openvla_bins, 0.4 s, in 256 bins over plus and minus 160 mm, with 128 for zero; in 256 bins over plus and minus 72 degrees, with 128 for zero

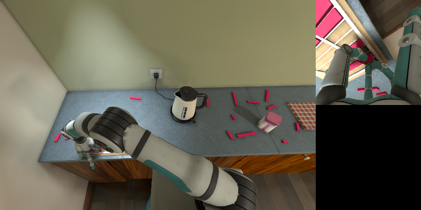R -393 261 893, 0 59 81, -100 3 -3, 17, tips 0 -17 133, 110 -36 132, 9 14 132, -9 13 132, -107 -35 134. Base. Camera 904, 0 -59 -81

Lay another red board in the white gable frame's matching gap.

128 130 133 128 128 128 24 128 128 128 128 128 128 128 128 128 128 128 128 128 128 128 128 128 128
